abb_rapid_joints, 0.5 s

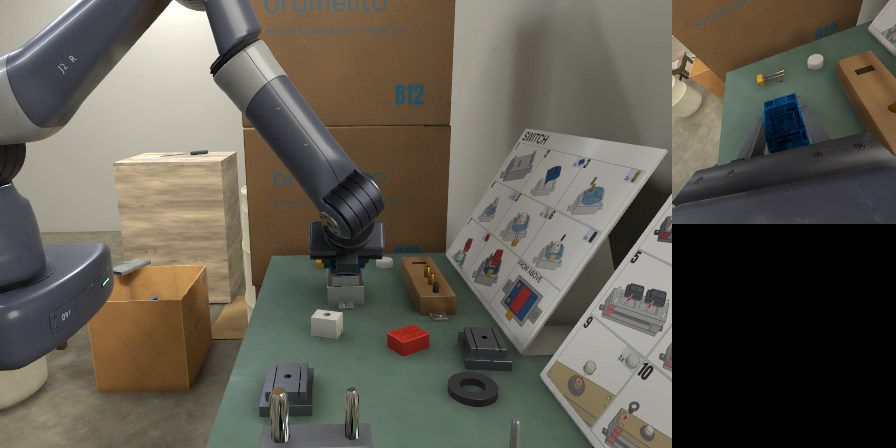R joints 1 60 83 -114 -61 -136, 541 174 60, 1 80 -60, 100 -3 -2, 49. Torso joints 502. Base. Camera 495 -627 329, 4 97 -25, 100 -4 -1
MoveAbsJ [0.6,60.4,83.0,-114.1,-61.0,-135.9], vmax, fine, tool0;
g_MoveTo 48.7;
Set_torso [502.3];
Set_base [0.0,0.0,0.0];

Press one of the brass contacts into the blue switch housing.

MoveAbsJ [0.6,61.6,82.6,-113.7,-60.6,-136.7], vmax, fine, tool0;
g_MoveTo 61.7;
Set_base [0.1,0.1,0.0];
